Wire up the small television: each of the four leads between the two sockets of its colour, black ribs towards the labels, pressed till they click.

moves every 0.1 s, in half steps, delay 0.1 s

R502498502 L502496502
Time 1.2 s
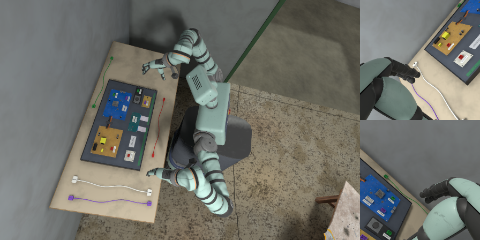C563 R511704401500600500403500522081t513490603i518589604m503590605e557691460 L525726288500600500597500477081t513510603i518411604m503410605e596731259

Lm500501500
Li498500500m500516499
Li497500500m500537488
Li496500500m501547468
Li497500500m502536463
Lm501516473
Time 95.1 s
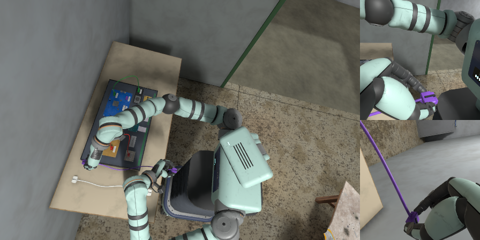C563 R451718298445584503494500400007t513526604i513554605m505537552e532699365 L537719293578563496495500400007t513474604i513446605m505463552e522730216

Lt501491498 B470445501
B473449501
B476455501
Lt502489497i501511496 B479462500
B484470500
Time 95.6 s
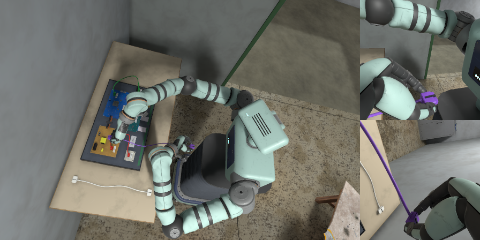C563 R473718327445584502495500400007t513526604i513554605m505537552e552699391 L559719323577563496495499400008t513475604i513447605m505463552e542730242

B489479500
B494489500
hold
hold
hold
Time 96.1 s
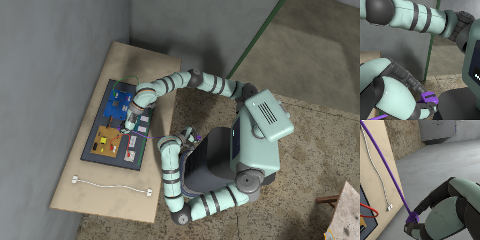C563 R480718336445584502495500400007t513526604i513554605m505537552e558700400 L565719332578563496495499400008t515475604i513447604m505463552e549730251

Rt499510497
hold
hold
hold
hold
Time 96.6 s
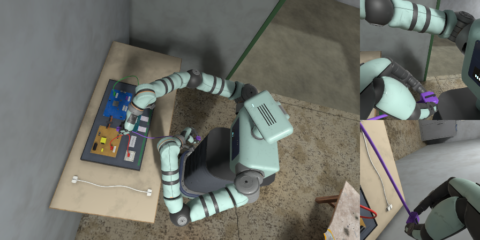C563 R480718336445584503495500400007t512526604i513554605m505537552e558699400 L565719331578563496495499400008t515475604i513447604m505463552e549730251

R504504512 L492502499500498500500
R505512530500498502500 L484508499502496500500t500489497i502511497
R505528556498492502500 L471514499504486501500
R504542576492488503500 L459520498507476503500
R500550587476494502500t502511496i502488496 L456524503509468503500
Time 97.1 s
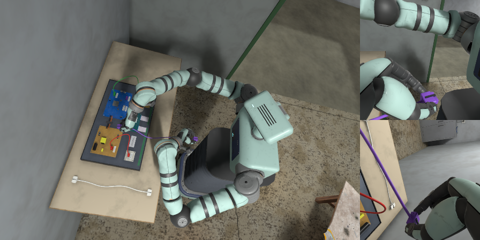C563 R480722342445583501498500400007t511526604i513554605m505537552e559703407 L561721331578563501501501400008t514475604i513447605m505463552e550732249

R494550586459502498500t502510497i502489497 L459524509509462507500
R489542573451512496500t502513496i502487496 L466522514508460511500
R487532557446518494500t502516495i503484494 L474520516506462513500
R485526547446522494500t502518494i503482493 L479520520503464518500e515528494
R484524539449526496500t503521492i504479491 L481518521500466522500e512522498
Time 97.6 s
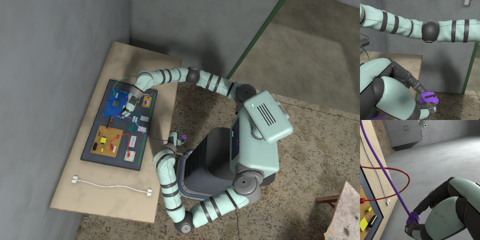C563 R477734361445579473492463407007t512526604i513554605m505538552e565724424 L549728334567567532534510406008t514475604i513447605m505463552e556740243

R485522535451528496500t503523491i503477490 L483518521496468525500t500489497e508512499
R487520532451528496500t504524490i501476489 L483518519494470527500
R489520530451528496500t507523490 L482516517493474530500t500486496i502514496
R489520530451530496500t511523490 L480516513489476532500t500487496i502512496
R490518528451532496500 L477516510485480533500
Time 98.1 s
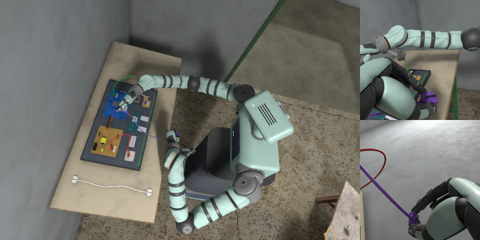C563 R472740371439564453469426440005t507527603i514553605m505538552e573744426 L543734340538581545556518419008t514475604i513447605m505463552e557743243

R494518527453534495500 L475516508483482535500
R498518527455534497500 L470516503481486535500
R500516524455534497500 L465516499479490536500t502485495i502515494
R502514522459532495500t500525489i504478490 L459518498476492538500t501488497i501513496e489500520
R503510518463530496500e513506516 L455520497472496541500t502485495i502515495
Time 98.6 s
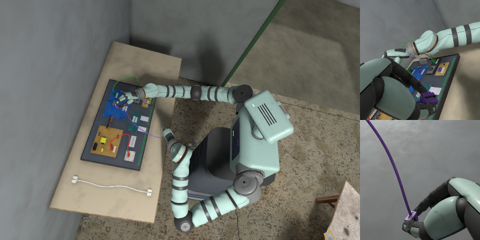C563 R469746379425544450454412490006t516526604i513552605m505537552e582761421 L533740342502594534561525425007t513475604i514447605m505463552e555740245

R505508517467528497500t500522491i504480492e506484536 L453520495474500539500t502482494i503517494
R507508519469526497500t500518493i501483493e505492521 L455518495475502534500t502479492i503520492
R510510523467530495500t502521492i499480491 L453518497473506533500t503476491i503522490
R512512524462536492500t505513496i495486495 L451520500473510531500t503474489i504524488
R512514526460538490500t506515495i501485495 L450520502474514528500
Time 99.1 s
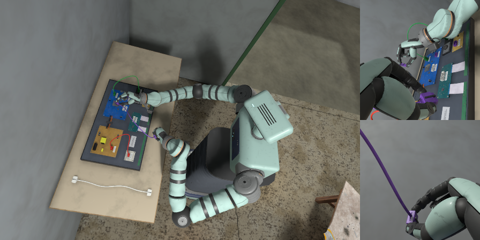C563 R470750385415533459453418532006t511527603i514553605m505537552e585762425 L518746340469595510551525418007t514474604i513447605m506463552e553740250

R515514528460540490500t505519493i503483493 L448518504474516528500
R517514530460542488500t503521492i504480492 L449518508476520526500
R517512530462542488500t501523490i503477490e506526436 L449520512477524522500
R517512532462542488500t501524490i501476489e500518437 L448520514479526520500
R518512534463542486500t503524489i499475488e492506449 L450520516482526515500
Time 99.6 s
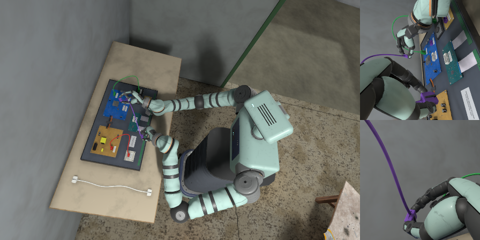C563 R473755394407531481466443575006t514527604i519553605m505537552e589772411 L503752342447585496530514406007t514474604i514448605m506463552e551739254

R518514536463542484500t506524490e486498454 L452518516486528512500
R516516538465542483500i502476489e483494444 L456516515489528510500
R514524536467542481500e479488434 L458514515491524506500
R511530533469542481500e476482437 L459514513492522503500
R508536525475534484500e476480453 L469514509496518503500
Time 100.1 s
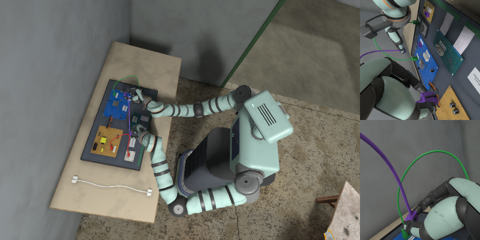C563 R477761405410543504493477597006t516527604i514553605m505537552e587772396 L488758346438578499505502400007t514474604i514448605m506463552e548736260

R505542517482526487500e481482469 L477518508498512502500
R504532510489516492500e486486486 L487516506498508500500t503477491i502522491
R503520506495508495500e492492499 L496512503t503485495i501514495
R503508504498504498500t500518493i501482493e492494503 Lt502489497i499511497
Rt499510497i499490497 L502498500t503489497i498511496
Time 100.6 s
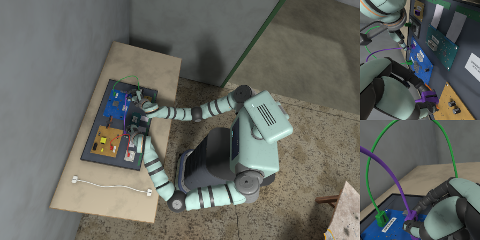C563 R478771409417554514512492599006t516527604i515553605m505537552e584769390 L482763348437578504494500400007t513474604i517447605m506463552e547736264

Ri500490497
Rt500510497 Li501511496
hold
hold
hold
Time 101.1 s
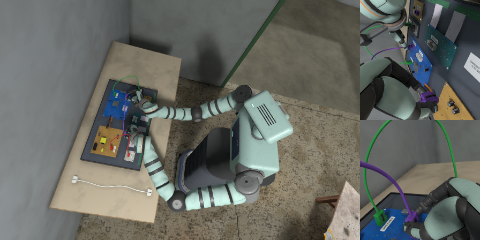C563 R479772409417554515513493599007t515526604i513554605m505537552e583769390 L482763348437578504494500400008t516475604i513447605m506463552e547737264

L504496499
hold
Lt500489497
hold
L502496502
R502498502500498498500t499510497
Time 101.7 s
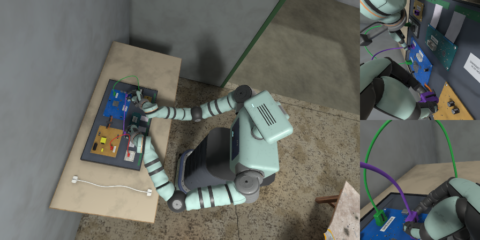C563 R479772409417554515513493599007t515526604i513554605m505537552e583769390 L482763348437578504494500400008t516475604i513447605m506463552e547737264

R505502505501496496500
R505504505501496496500 Lt499488497
R502504502
R502504500
R502504500
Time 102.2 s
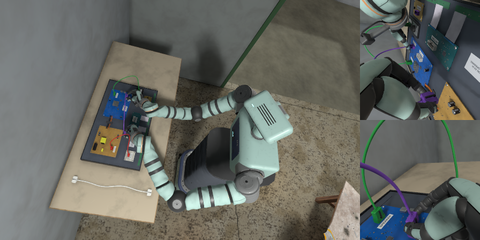C563 R479773410418556513510492599007t513526604i513554605m505537552e584770391 L482763348437578504494500400008t514475605i513447605m506463552e547737264

R502502500
Rt500512496i502488496
Rt500515495i502485495m500500501
Rt501517494i503483494
Rt501520492i503480492
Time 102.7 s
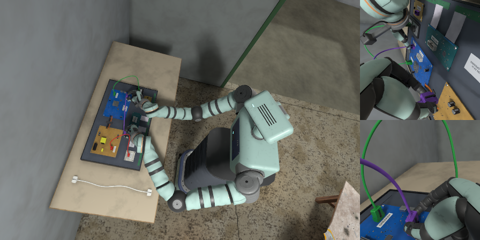C563 R479774410418556513510492599007t514526604i513554605m505537552e584770391 L482763348437578504494500400008t514475605i513447605m506463552e547737264

R502500502499500492500
R500498502496500476500t500518494i503482493
R498498500497500466500t500516495i503484494
R498498500496500464500t499514495i503485495e463460498
R500496500496500462500t499513495i502486495
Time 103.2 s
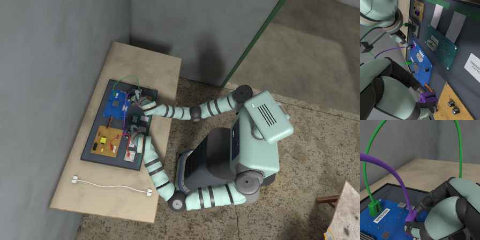C563 R479774410429570512509492599007t514526604i514554605m505537553e580767389 L482763348437578504494500400008t514475605i513447605m506463552e547737264

R500496502498500462500i501487496
R498498502498500464500t499512496
R500498500496500462500i501488496
R500498500496500462500
R500500500498500462500t498511497
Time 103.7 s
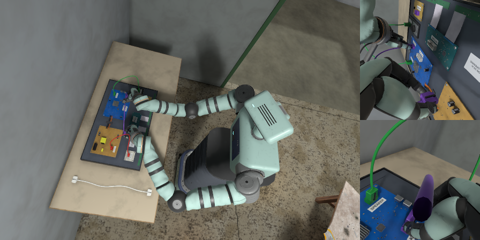C563 R479774410457590510506492599007t514526604i513554605m505538553e571754387 L482763348437578504494500400008t514475605i513447605m506463552e547736264

R502500500499500470500
R504500501
hold
hold
R504506501498500498500t498515495i502487495
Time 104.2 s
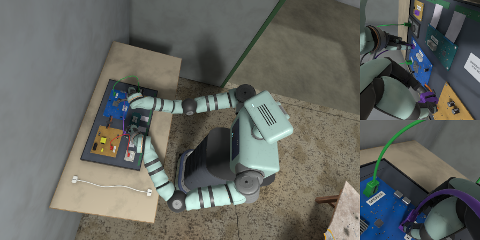C563 R479774410473596510505491600007t514525604i513553605m505538553e565743386 L482763348437578504494500400008t514475605i513447605m506463552e547736264

R502512502496500499500t499523491i503479491 Lt499488496
R502516502494502499500t500524490i504478490
R502518502
hold
R503514504498500498500 L500498502
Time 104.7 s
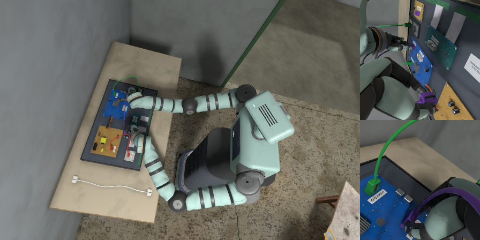C563 R478775410473596507506494600006t514526603i513553604m505537553e564741387 L482763348437578504494500400008t513475604i513447605m506463552e547736264

hold
hold
hold
R504504501
R502498502500500498500t499518494i503483494
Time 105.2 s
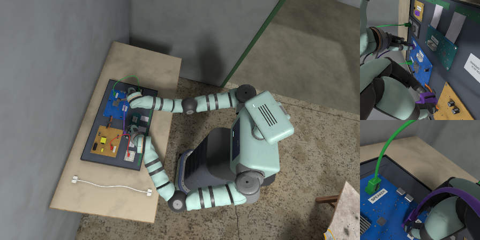C563 R478775410473596506506495600006t514526603i513553604m505538553e564741387 L482763348437578504494500400008t512475604i513447605m506463552e547736264

R502496502t499506498i501494498
R504496501t500499500i500501500
R510492500t501499500 L508496509t502489497
R516486499t501498500i500501500 L512498522
R531470501504496501500t500498500i500502500 L521498541
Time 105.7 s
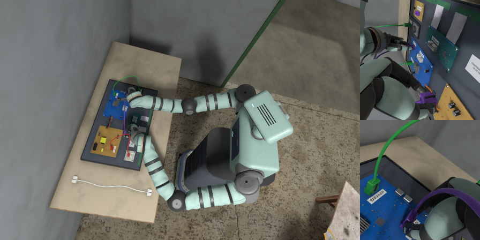C563 R479774410474596506506495600010t514524604i513555604m505538553e564742386 L482763349438578504494500400008t513475604i513447605m506463552e547736264

R543452505511492502500t500497500i500503500e525550506 L528498558500502500500
R547438515516480501500t499495500i500504500m500499503e528554524 L534498572500504500500
R544426521520464499500i500503501m500499506e527550532 L537500577
R536424523511456494500t499497501i500503501m500499506e518530534 L537500581500504500500
R530426522498454490500t499498501m500500505e501504532 L538500583
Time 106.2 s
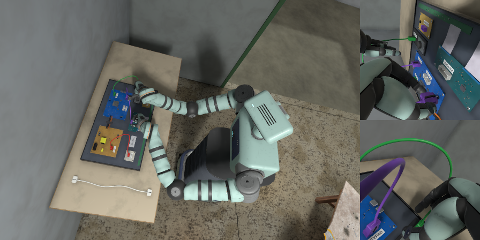C563 R489759413471595512485484598016t513519604i513559605m505536557e571755389 L490763367438578505492500400008t513475604i513447605m506463552e546737276

R522434523484456488500m500500504 L538500583500504500500
R514446524473458486500m500500502 L537500581502504500500
R509454531469462487500m500500502 L537500579502504500500
R506456539468466491500 L537504577500504500500
R507444554476474502500 L534506574t501487496i502512496
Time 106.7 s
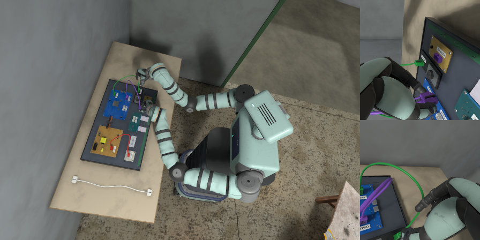C563 R493744420482597482447506585018t513517605i513561605m505536562e569751395 L500765390439579507488500401008t514475604i513447605m506463552e548736295

R506432562488484514500 L533510568500502500500t501484495i502515495
R508432551503496520500 L527516554t501482493i503518493
R509440533511506520500e501494534 L520524535500502502500t502479492i504520492
R506456515508506513500e500494524 L513520516t502477490i504522490
R503472506 L505514505t501484494i502516494
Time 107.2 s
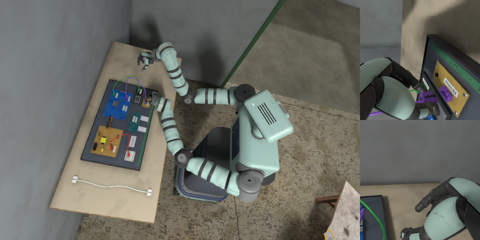C563 R495728433472593477440502580018t513518605i513561605m505536562e565743403 L506770406438578508486499401007t513474604i516447605m505463552e554735311

L502506500t502490497i498512496
R502494498
Lt503489497i501511497
hold
hold
